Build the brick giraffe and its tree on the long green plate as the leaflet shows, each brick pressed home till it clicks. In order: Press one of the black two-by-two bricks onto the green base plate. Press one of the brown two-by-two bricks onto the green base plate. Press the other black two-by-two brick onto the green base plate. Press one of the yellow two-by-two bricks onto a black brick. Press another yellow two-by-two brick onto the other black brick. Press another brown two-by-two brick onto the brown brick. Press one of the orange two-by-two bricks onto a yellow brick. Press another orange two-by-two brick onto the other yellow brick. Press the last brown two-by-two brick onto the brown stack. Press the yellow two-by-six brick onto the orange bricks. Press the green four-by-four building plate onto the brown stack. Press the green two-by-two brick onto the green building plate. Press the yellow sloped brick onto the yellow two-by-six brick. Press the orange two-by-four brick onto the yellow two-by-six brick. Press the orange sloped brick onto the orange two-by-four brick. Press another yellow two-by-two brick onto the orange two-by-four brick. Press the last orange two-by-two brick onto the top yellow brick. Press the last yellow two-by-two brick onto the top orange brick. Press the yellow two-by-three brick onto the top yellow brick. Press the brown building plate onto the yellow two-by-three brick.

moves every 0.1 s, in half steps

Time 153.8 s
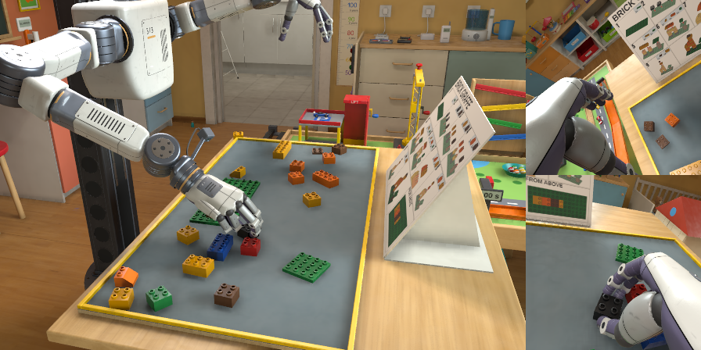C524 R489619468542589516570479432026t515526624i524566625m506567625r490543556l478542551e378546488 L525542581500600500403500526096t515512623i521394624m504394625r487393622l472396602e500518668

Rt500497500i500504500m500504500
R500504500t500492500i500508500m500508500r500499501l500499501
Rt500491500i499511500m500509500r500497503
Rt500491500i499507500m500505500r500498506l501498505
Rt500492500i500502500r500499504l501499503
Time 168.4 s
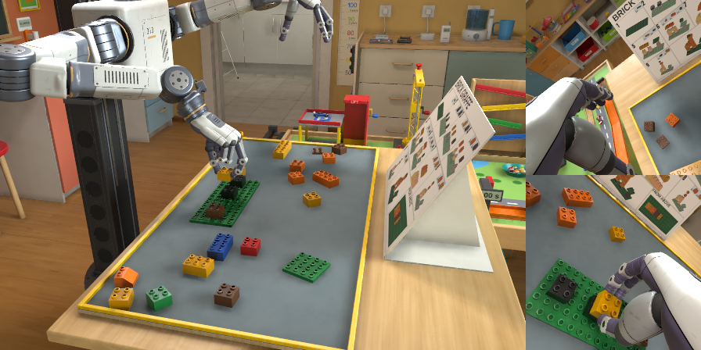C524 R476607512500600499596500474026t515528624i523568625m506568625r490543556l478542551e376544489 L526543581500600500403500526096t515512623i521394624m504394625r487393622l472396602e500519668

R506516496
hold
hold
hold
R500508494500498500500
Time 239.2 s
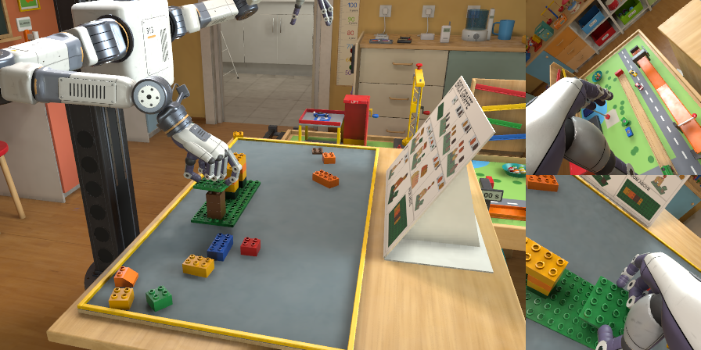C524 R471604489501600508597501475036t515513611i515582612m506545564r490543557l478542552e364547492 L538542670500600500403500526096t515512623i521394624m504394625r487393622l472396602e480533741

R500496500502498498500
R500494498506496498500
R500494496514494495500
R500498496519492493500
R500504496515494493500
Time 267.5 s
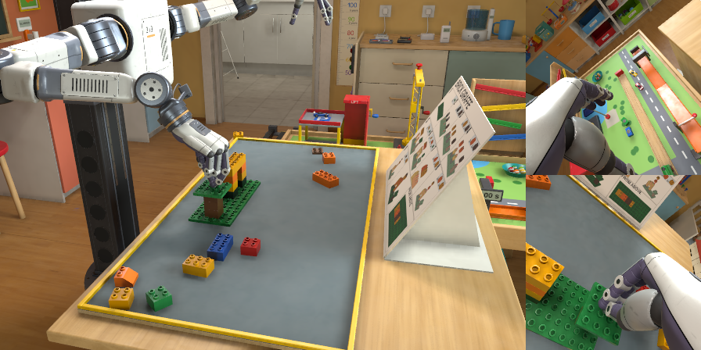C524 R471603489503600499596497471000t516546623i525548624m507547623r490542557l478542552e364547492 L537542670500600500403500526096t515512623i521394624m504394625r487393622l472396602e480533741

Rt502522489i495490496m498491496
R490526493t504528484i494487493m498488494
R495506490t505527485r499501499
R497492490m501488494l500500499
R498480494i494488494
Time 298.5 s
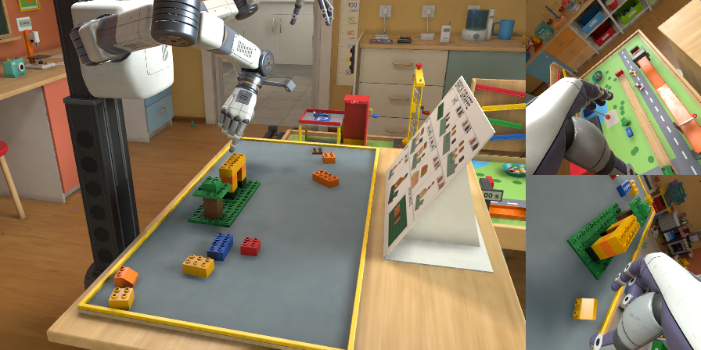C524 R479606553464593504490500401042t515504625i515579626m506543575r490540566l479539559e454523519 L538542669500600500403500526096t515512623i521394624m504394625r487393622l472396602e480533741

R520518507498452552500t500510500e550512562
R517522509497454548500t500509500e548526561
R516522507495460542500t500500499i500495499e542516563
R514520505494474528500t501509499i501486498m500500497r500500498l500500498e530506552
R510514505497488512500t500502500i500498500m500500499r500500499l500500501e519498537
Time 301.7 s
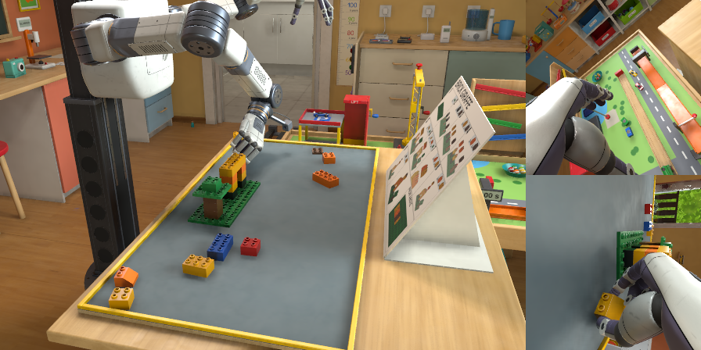C524 R478620553434573481528500404015t515525624i515566625m506543571r490540563l479539557e466531534 L538542670500600500403500526096t515512623i521394624m504394625r487393622l472396602e480533741

Rt501518495m500500497r500500497
Ri503482495m500500497r500500497l500500498
Rm500500497r500500497l500500498
hold
R500494500500502500500m500500497r499501498l500501498
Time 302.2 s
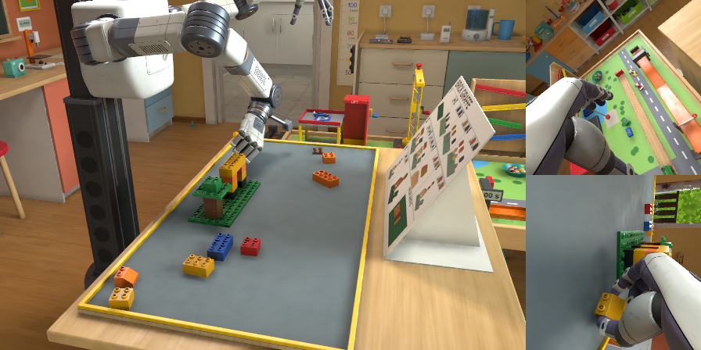C524 R478620553434573481528500404015t515525624i515566625m507544566r491540559l479539553e466531535 L538542670500600500403500526096t515512623i521394624m504394625r487393622l472396602e480533741

R500482500500504498500
R500474498501512490500
R498478496504526476500m500501498r500501499l500501499
R496484494506538464500
R494486496505544458500
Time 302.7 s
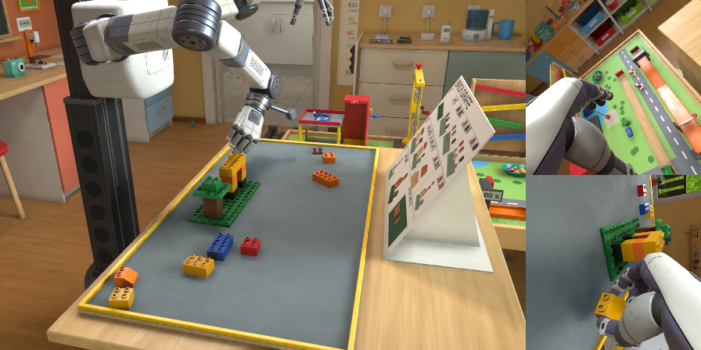C524 R478616553446584495508500400015t515525624i515566625m507545563r490541557l478541551e462527529 L538542670500600500403500526096t515512623i521394624m504394625r487393622l472396602e480533741

R492488495501546460500r500502499l500501499
R494488498499546460500e470476468
R494490500495546460500
R494490500491544459500
R492490499487546461500
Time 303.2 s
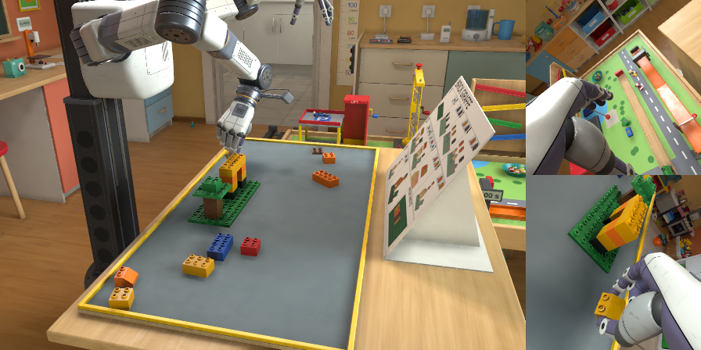C524 R478614553479598506469500405015t515525624i515566625m507545563r490543556l478542550e455522521 L538542670500600500403500526096t515512623i521394624m504394625r487393622l472396602e480533741

R494492502485546461500
R494494504483546463500
R494498506480544465500
R491500507476544466500
R493504508472546468500
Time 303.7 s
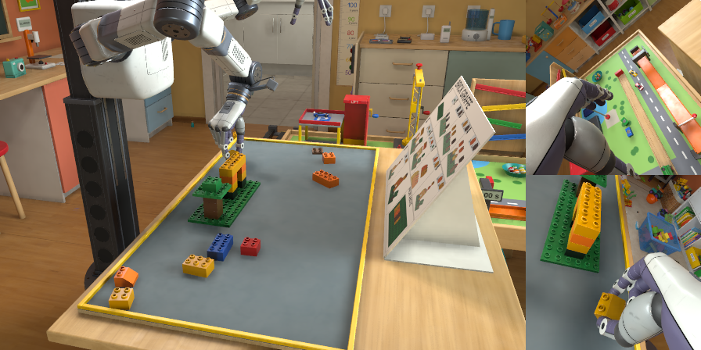C524 R477613553510599491435500424015t515525624i515566625m507545563r490543556l478542550e455520521 L538542670500600500403500526096t515512623i521394624m504394625r487393622l472396602e480533741

R495508508472546470500
R498510506470546472500
R498510506468546476500
R500510506463546477500e538514555
R501512508463546479500
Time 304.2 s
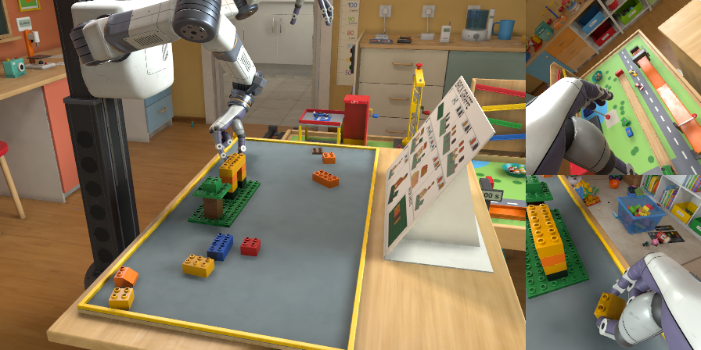C524 R477615554521590461413500451015t515525624i515566625m507545563r490543556l478542550e463523531 L538542670500600500403500526096t515512623i521394624m504394625r487393622l472396602e480533741

R501512508463544483500e533542544
R502516506465540488500e526556530
R502520504472532492500
R502522502480520495500
R500518500490510497500
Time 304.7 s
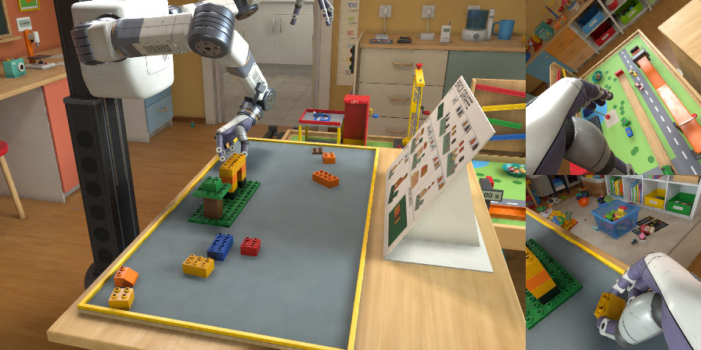C524 R477619554513573432402500481015t515525624i515566625m507545563r490543556l478542550e469533540 L538542670500600500403500526096t515512623i521394624m504394625r487393622l472396602e480533741

R498514500
R500510500
R500508500
hold
hold
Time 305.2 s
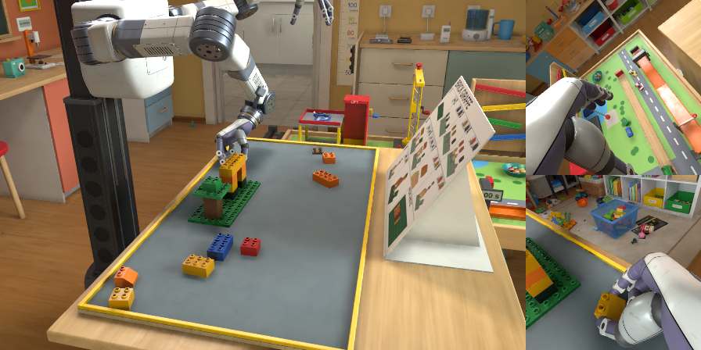C524 R477621554513572432402500482015t515525624i515566625m507545563r490543556l478542550e470535541 L538542670500600500403500526096t515512623i521394624m504394625r487393622l472396602e480533741

hold
Rt501509498i501491498
Rt500501500i500499500
Rt500498500i500502500
Rt500496500i500504500
Rt500491500i500510500m500499503r500499502l500499501
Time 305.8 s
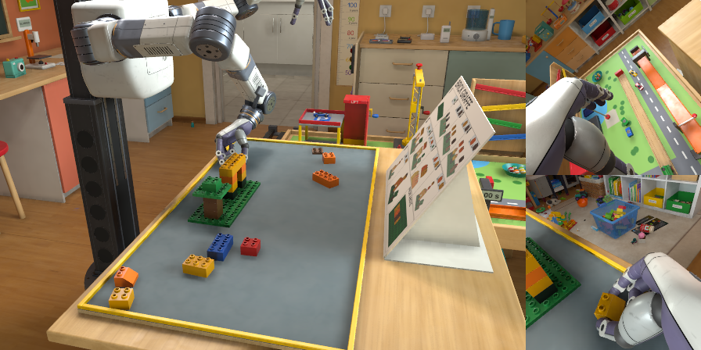C524 R477621554513572432402500481018t515523624i515568626m507545563r490543556l478542550e470535541 L538542670500600500403500526096t515512623i521394624m504394625r487393622l472396602e480533741

Rm500499506r500497503l501498505
Rt500496500i500505500r500498506l500499504
Rm500500506r500499504l501498504
Rt500501500m500500506l500499504
Rr500500502l501499504
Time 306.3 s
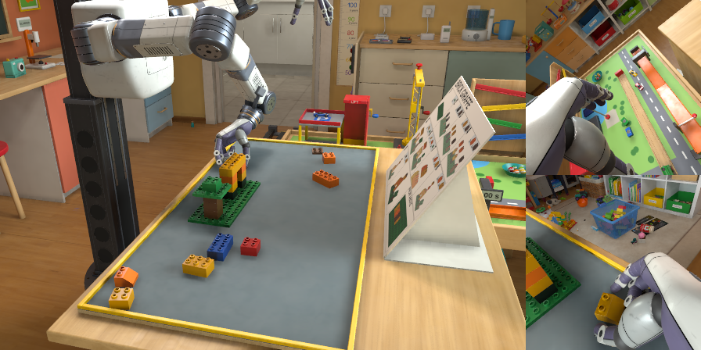C524 R477621554513572432402500481029t515516624i515577626m507543572r490540562l479539556e470535541 L538542670500600500403500526096t515512623i521394624m504394625r487393622l472396602e480533741

Rr500500502
R500498500r500500502
Rr500500502l500500501
R500498502r500500502
R500492506r500500502
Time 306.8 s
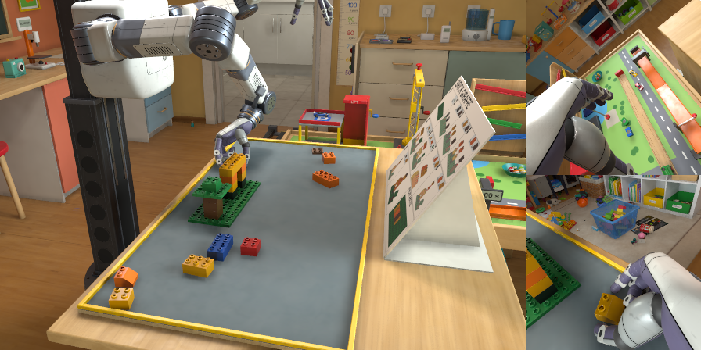C524 R477620554513572432402500481029t515517624i515577626m507543574r490540565l479539559e470534541 L538542670500600500403500526096t515512623i521394624m504394625r487393622l472396602e480533741

R497480512
R499462516510500501500
R501444518524500504500
R503438510541500509500
R508444501553500512500
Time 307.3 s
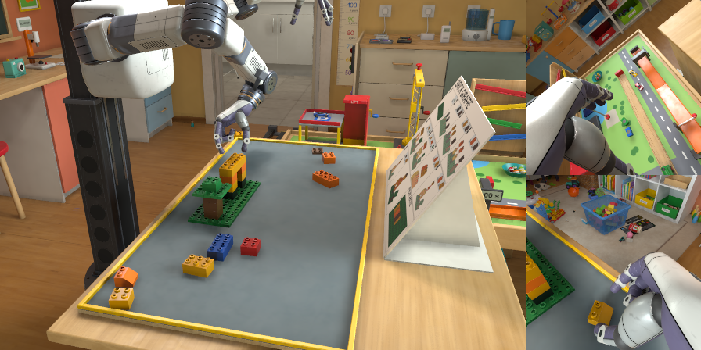C524 R477609558510585448402500481029t515517624i515577626m507543574r490540566l479539559e466527535 L538542670500600500403500526096t515512623i521394624m504394625r487393622l472396602e480533741

R511454489561500512500
R513460483561502512500
R513464483557500510500
R513466485549500509500
R511472489536500506500
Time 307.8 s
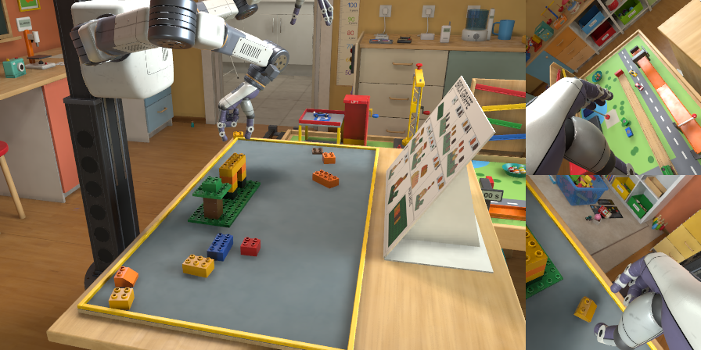C524 R480600556501600494402500482029t515517624i515577626m507543574r490540566l479539559e452525516 L538542670500600500403500526096t515512623i521394624m504394625r487393622l472396602e480533741

R507484492522500506500
R504492498
hold
R500500500500500500500
hold
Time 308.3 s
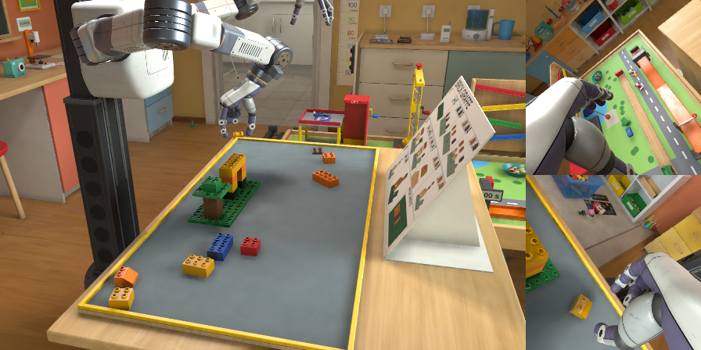C524 R480599556500600500402500481029t515517624i515577626m507543574r490540566l479539559e449526513 L538542670500600500403500526096t515512623i521394624m504394625r487393622l472396602e480533741

hold
hold
hold
Rt500497501i501504501m499500505
Rt500488501i503514501m499502521
Rt500479500i506521500m498522542
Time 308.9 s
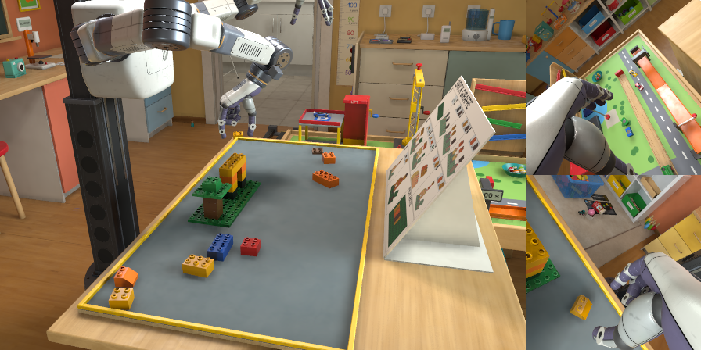C524 R480599556500600500402500481041t515510626i517587627m506543588r490540566l479539559e449526513 L538542670500600500403500526096t515512623i521394624m504394625r487393622l472396602e480533741

Rt500476498i506519499m500555544
Rt500482497i506515497m501553527
Rt500491498m502536509
Rm501518500
hold
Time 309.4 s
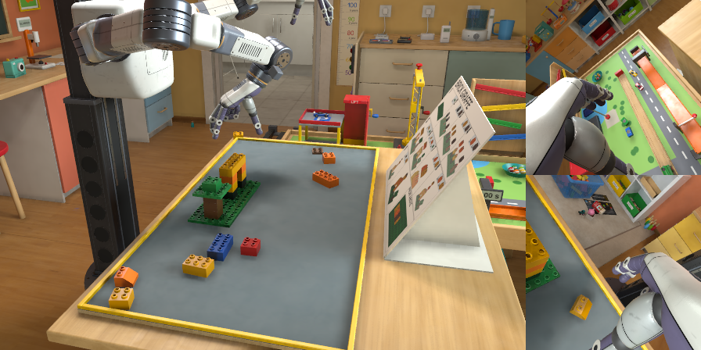C524 R480599556500600500402500481096t515488623i524606624m506604626r490540566l479539559e449526513 L538542670500600500403500526096t515512623i521394624m504394625r487393622l472396602e480533741

Rm500505499
hold
hold
R498510498t500506501i500490501m500493500
R492522493t500511501i500484501m500488500
R487540487t500515501i500485501m500488500
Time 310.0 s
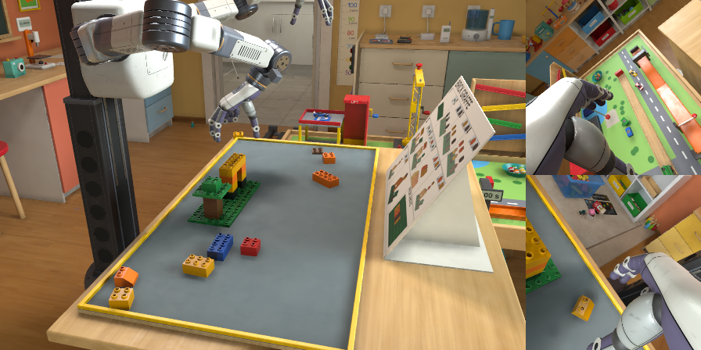C524 R480602555500600500402500481084t515496624i524593625m506598625r490540566l479539559e449527512 L538542670500600500403500526096t515512623i521394624m504394625r487393622l472396602e480533741

R483550483500498500500t500513500i500487500m500488500
R485542485t500512500i500487500m500488500
R491524491t500513500i500489500m500488500
R496508496t500506500i500495500m500488500
Rt500504500i500497500m500495500
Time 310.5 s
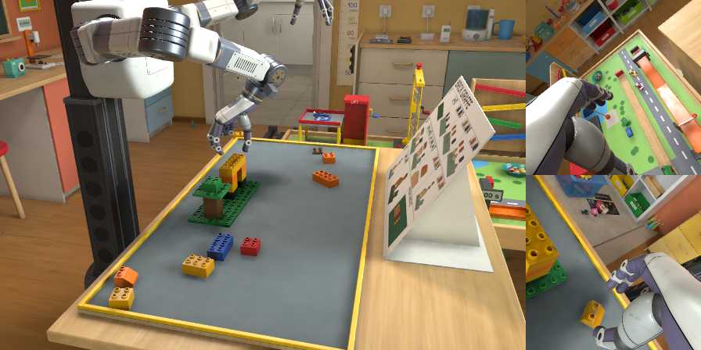C524 R477609553500600500402500481050t515513624i524578625m506579625r490540566l479539559e448531510 L538542670500600500403500526096t515512623i521394624m504394625r487393622l472396602e480533741

Rt500503500m500495500
R500500500m500498500
Rt500501500i500499500
R500512500t500502500
R500532500t500505500i500497500m500497500r500500499e506506504
R500546500t500501500i501500500m501500500r499500500e510514507
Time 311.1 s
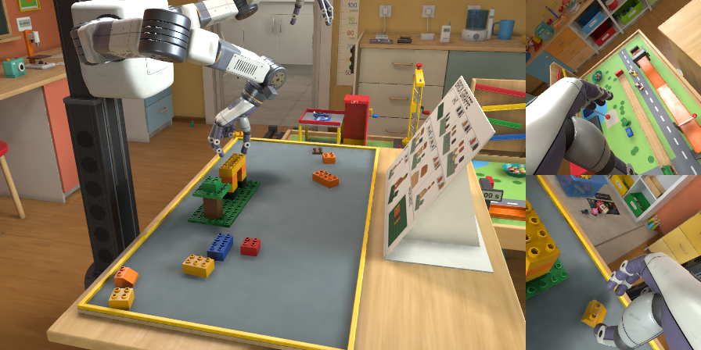C524 R477610553500600500402500481045t515516624i524576625m506577625r490540566l479539559e448531511 L538542670500600500403500526096t515512623i521394624m504394625r487393622l472396602e480533741

R500552500i500501500m500501500
R500544500t500499500m500501500r500500501
R500530500
R500514500
hold
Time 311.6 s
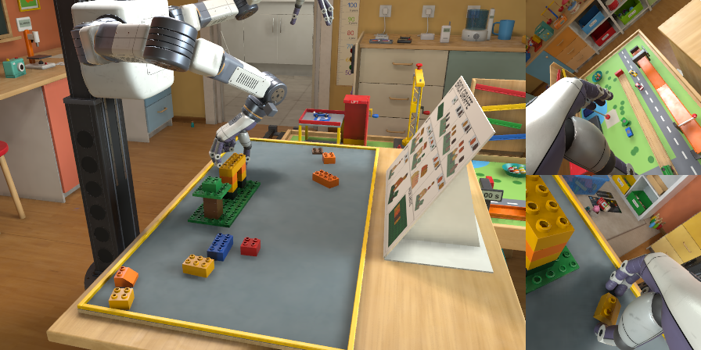C524 R477620553500600500402500481044t515517624i524576625m506576625r490540566l479539560e450536512 L538542670500600500403500526096t515512623i521394624m504394625r487393622l472396602e480533741

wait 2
R500500500t500505500i500495500m500495500
hold
Rt500505500i500495500m500495500
Rt500504500i500495500m500495500
Rt500504500i500495500m500495500
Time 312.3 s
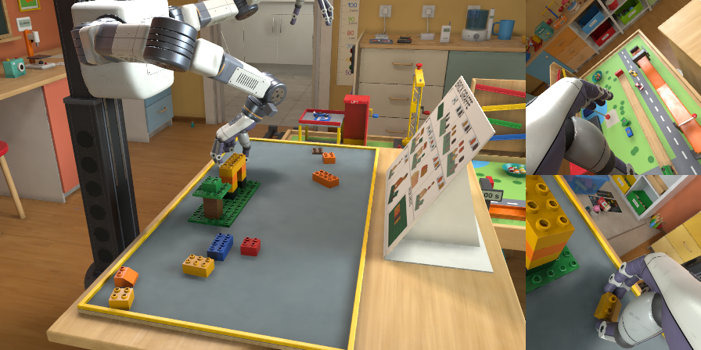C524 R477621553500600500402500481032t515523624i524570625m506570625r490540566l479539560e450536512 L538542670500600500403500526096t515512623i521394624m504394625r487393622l472396602e480533741

Rt500504500i500495500m500495500
Rt500501500i500499500m500499500
Rt501513497i499495499m500495498r500500498l500500499
Rt502526492i498489497m499489496r500500497l501500497
Rt503534487i498484494m499484493
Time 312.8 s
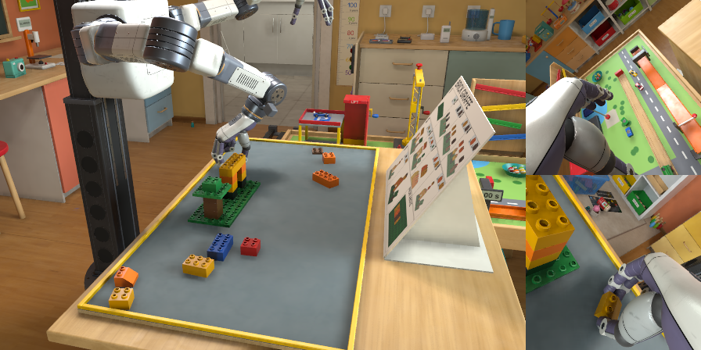C524 R477621553500600500402500481026t515526624i523568626m506567625r490540564l479539558e450536512 L538542670500600500403500526096t515512623i521394624m504394625r487393622l472396602e480533741

Ri498483494r500500497l501501497
Rt503532487i498482494m500483493r500500497l501501497
Rr500500497
Rr500500497l500500498
R500490500
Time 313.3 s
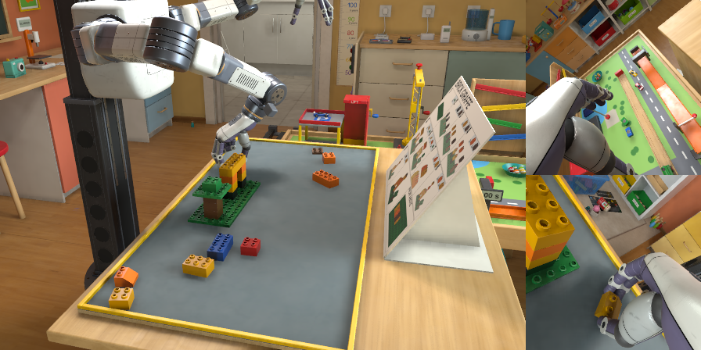C524 R477621553500600500402500481026t515527624i523567625m507567625r490540560l479540554e450536512 L538542670500600500403500526096t515512623i521394624m504394625r487393622l472396602e480533741

R500474498r500501497l500500498
R505444484500508500500
R509412459500520500500
R515392431500534500500r499501498l500501499
R518392411500544500500
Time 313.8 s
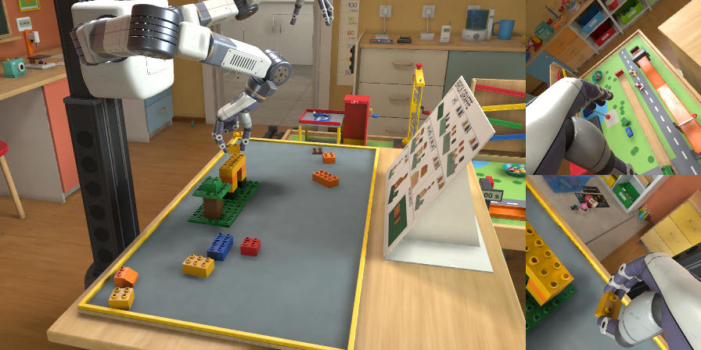C524 R479602543500600500400500496026t515527624i523567625m507567625r490541557l479540552e443529507 L538542670500600500403500526096t515512623i521394624m504394625r487393622l472396602e480533741

R519412397500550500500
R520442387500548500500r500502499l500501499e452486471
R514480407500536500500e465496480
R504516448500522500500
R495530486498510500500
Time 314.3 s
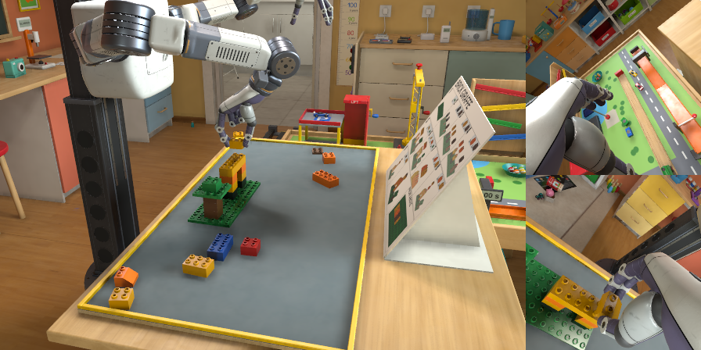C524 R482594523500600501404500527026t515527624i523567625m507567625r490543556l478542551e433526500 L538542669500600500403500526096t515512623i521394624m504394625r487393622l472396602e480533741

R496524502498504500500
R498512506
hold
hold
hold
R500506502
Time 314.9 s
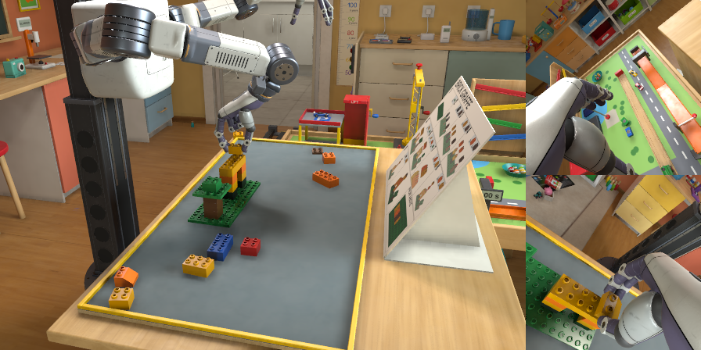C524 R481597524500600500404500528026t515527624i523567625m507567625r490543556l478542551e433527500 L538542670500600500403500526096t515512623i521394624m504394625r487393622l472396602e480533741

R500512504
R500514504
R500510504
R498506502
R500504500
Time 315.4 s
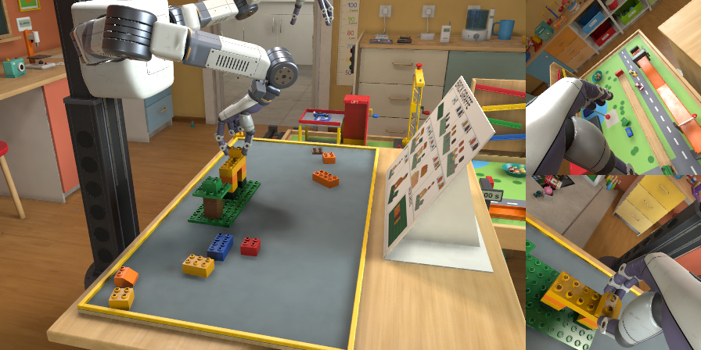C524 R481599525500600500404500528026t515527624i523567625m507567625r490543556l478542551e433528500 L538542670500600500403500526096t515512623i521394624m504394625r487393622l472396602e480533741

R500504500
hold
hold
R500508500
R500512500
R500516500
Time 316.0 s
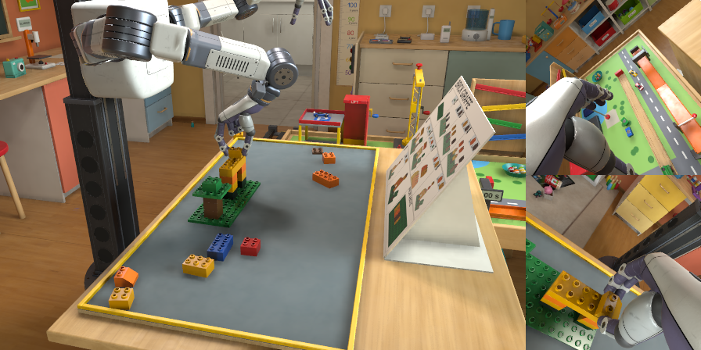C524 R481599525501600500404501528026t515526624i523567625m507567625r490543556l478542551e433529500 L538542670500600500403500526096t515512623i521394624m504394625r487393622l472396602e480533741

R500518500
R500516500
hold
hold
R500516498
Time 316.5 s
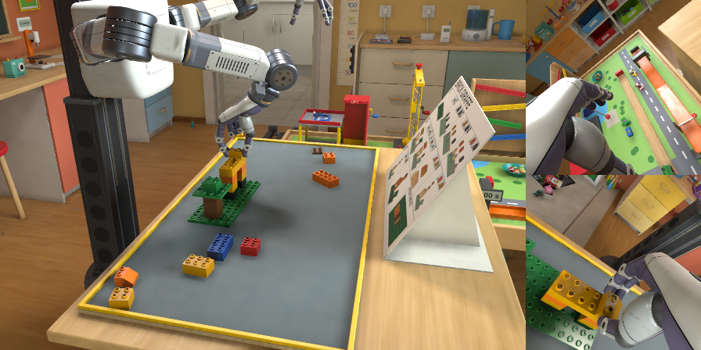C524 R481600525501600500404501528026t515526624i523566625m507566625r490543556l478542551e433529500 L538542670500600500403500526096t515512623i521394624m504394625r487393622l472396602e480533741

R500520500
hold
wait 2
R500512498t501518495i499492498m499492497
R500506500t500499500i500499500m500499500
R500504500t500498500i500502500m500502500
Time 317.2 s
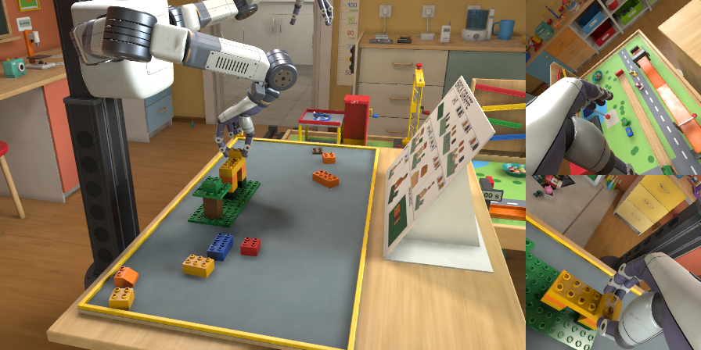C524 R481600525500600500404500528027t515524624i523566625m507566624r490543556l478542551e433529500 L538542670500600500403500526096t515512623i521394624m504394625r487393622l472396602e480533741

R500500500t500497500i500504500m500504500
Rt500492500i500509500m500509500r500499502l500499501
R500494500t500492500i500509500m500509500r500496504l501498505
R500482500t500495500i500505500m500505500r500499505l500499504
R502462500500504500500t500500501m500502500r500499503l501498504
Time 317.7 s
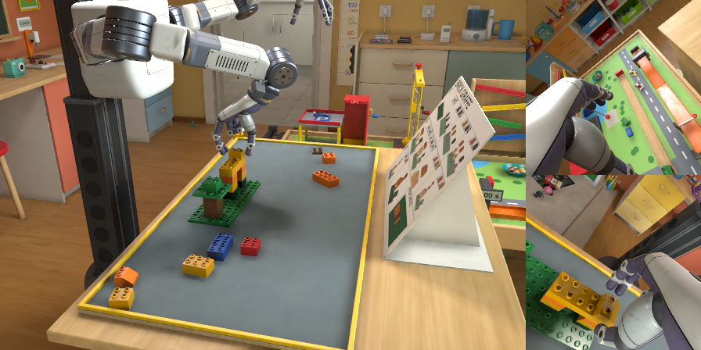C524 R481598525501600500404500528046t515516624i523576625m507576624r490541560l478540555e433529500 L538542670500600500403500526096t515512623i521394624m504394625r487393622l472396602e480533741

R506430502500526500500m500500501r500501504l501499504
R514408507500552500500t500501500l501499504e480466497
R535418516500572500500r500501503e492470503
R556450528500582500500r500500502e511480511
R572490531500584502500l500500501
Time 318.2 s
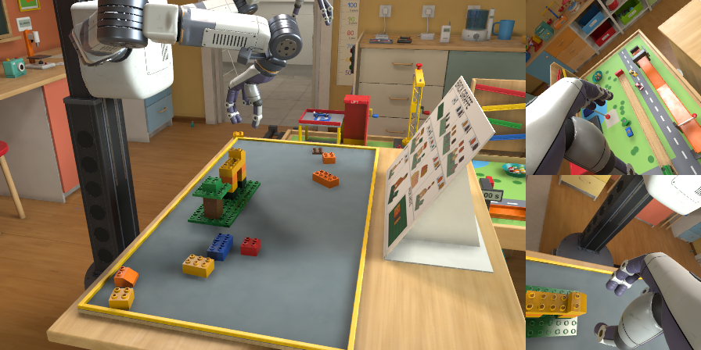C524 R489581529500600500431501572045t515517624i523576625m507576625r490541564l479539559e431522500 L538542670500600500403500526096t515512623i521394624m504394625r487393622l472396602e480533741

R576516525500584500500r500499501
R575534519502584500500r500499501
R573538511500584498500
R572542505500586498500
R572544501500586498500
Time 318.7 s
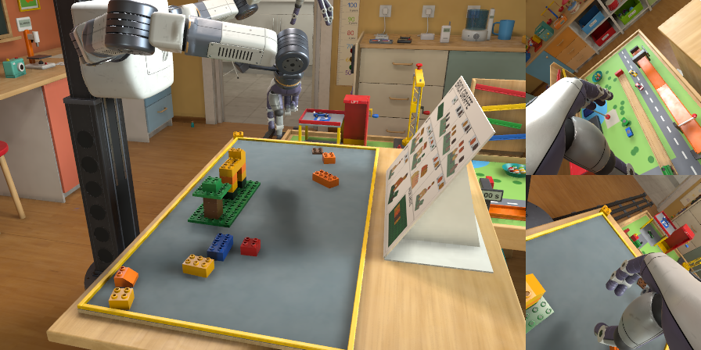C524 R506588532499600500488500599045t515517624i523576625m507576625r490540566l479539560e434526501 L538542670500600500403500526096t515512623i521394624m504394625r487393622l472396602e480533741

R572548499500586498500
R572550497500584498500e500504500
R576552497498584498500
R578554497498582498500
R582558500498578498500e531512518
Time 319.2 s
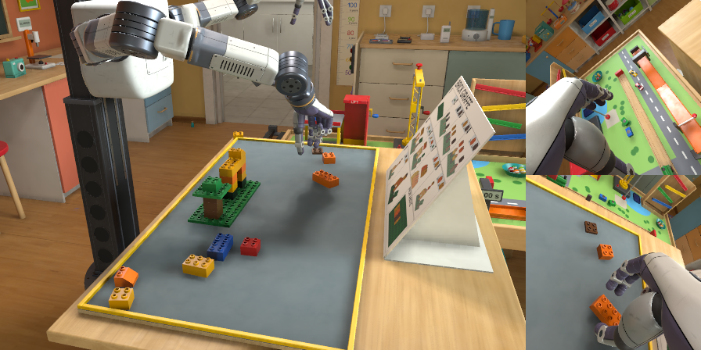C524 R526601532499600500563500578045t515517624i523576625m507576625r490540566l479539560e437527502 L538542670500600500403500526096t515512623i521394624m504394625r487393622l472396602e480533741

R578556499498568498500e540514525
R556544500498544498500
R530528500498520498500
R510514501498506498500
R502506500
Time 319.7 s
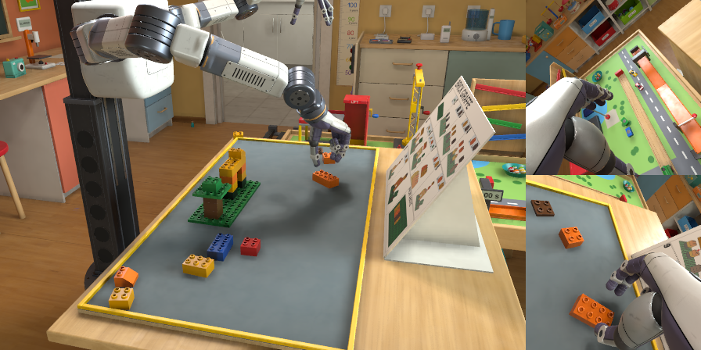C524 R536609532500600500581500558045t515517624i523576625m507576625r490540566l479539560e443530507 L538542670500600500403500526096t515512623i521394624m504394625r487393622l472396602e480533741

hold
R500502500
hold
R500510500
R498528500
R498542500
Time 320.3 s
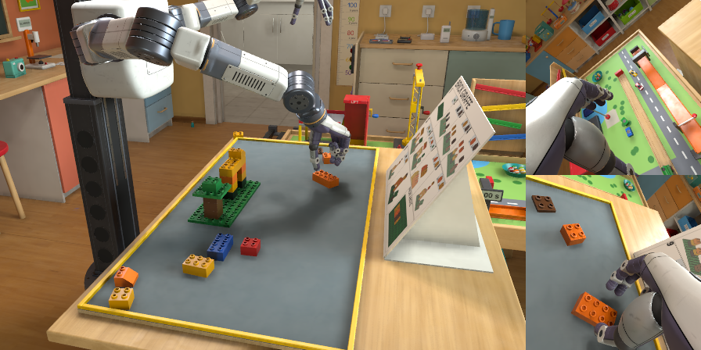C524 R536612532500600500581500558045t515517624i523576625m507576625r490540566l479539560e444531507 L538542670500600500403500526096t515512623i521394624m504394625r487393622l472396602e480533741

R500548498
R502538498
R500526500
R500512502
hold
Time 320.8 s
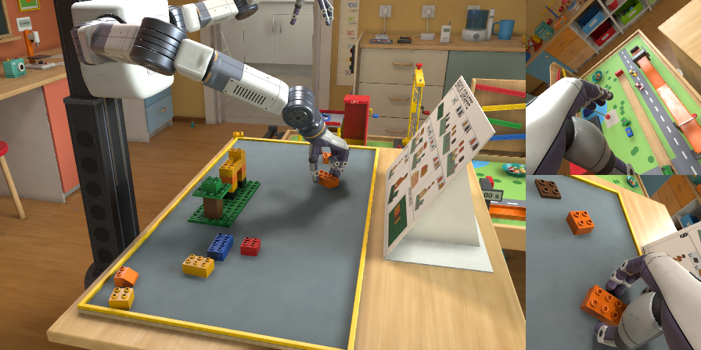C524 R536619531500600500581500558045t515517624i523576625m507576625r490540566l479539560e445536507 L538542670500600500403500526096t515512623i521394624m504394625r487393622l472396602e480533741

hold
R500500500t500505500i500496500m499495500
hold
R500500500i500496500m500495500
Rt500504500i500496500m500495500
Rm500495500
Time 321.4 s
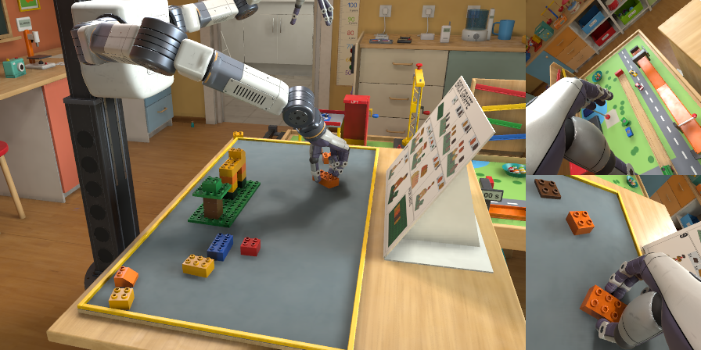C524 R536619531500600500581500558032t515523624i523570625m506569625r490540566l479539560e445536507 L538542670500600500403500526096t515512623i521394624m504394625r487393622l472396602e480533741

Rt500504500i500496500m500495500
Rt500504500m500494500
Rt500499500i500497500m500500499
Ri500496500
Rt500502499i500501500m500498499
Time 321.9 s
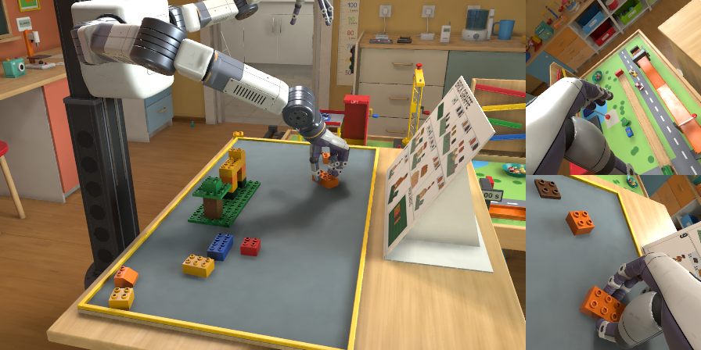C524 R536619531500600500581500558030t515522625i524567625m506567625r490540566l479539560e445536507 L538542670500600500403500526096t515512623i521394624m504394625r487393622l472396602e480533741

Rt501516497i500497499m500491498r500500499l500501499
Rt502528492i499491497m499486496r500500497l501500497
Rt503535487i498485495m499482492l501500497
Ri498485495r500500497l501500497
Ri498484495r500500497l501500497
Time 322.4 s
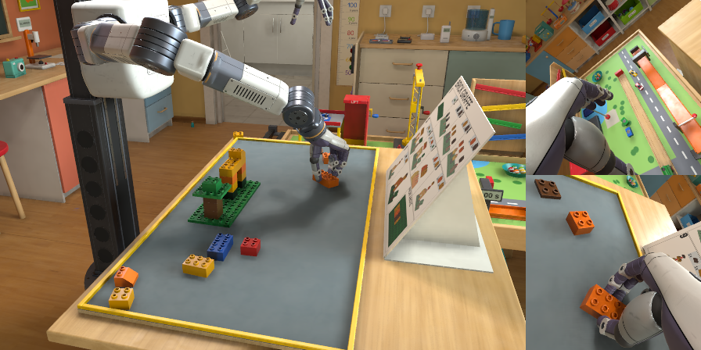C524 R536619531500600500581500558026t516526624i523567625m506566625r490540562l479539556e445536507 L538542670500600500403500526096t515512623i521394624m504394625r487393622l472396602e480533741

Rt503532488m499482492
R500498500r500500497l500500498
R498484500
R492464497500496500500m500482492r500501497l500501498
R467438486500474500500
